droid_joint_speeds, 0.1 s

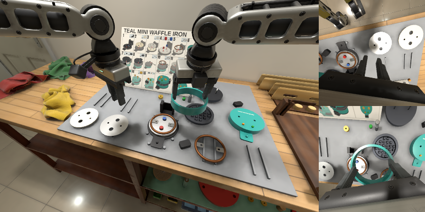R joints 114 30 -105 102 99 -79 -112, 462 -93 153, 20 0 -98, 4 -100 0, 91. L joints 118 35 -112 100 112 -81 20, 440 140 151, 0 0 -100, 64 77 0, 26. Torso joints 397. Base. Head 1 42. Camera 124 2 407, 74 1 -67, 2 -100 0

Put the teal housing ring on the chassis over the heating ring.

[-0.13, -0.45, 0.11, -0.04, -0.11, 0.09, -0.01, 0.14, 0.00, 0.00, 0.00, 0.00, 0.00, 0.00, 0.00, 0.77, -0.001, 0.000, 0.000, 0.00, 0.00, 0.00]
